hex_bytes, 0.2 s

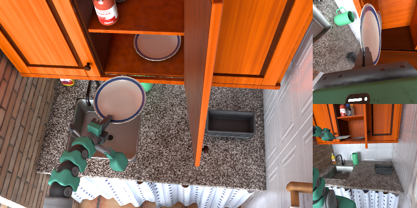R -277 1288 564, 40 42 81, 17 -91 39, 4. Camera 1844, -6 90 44, 100 7 0

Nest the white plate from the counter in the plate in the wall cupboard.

8038AC7B2800800800FF4
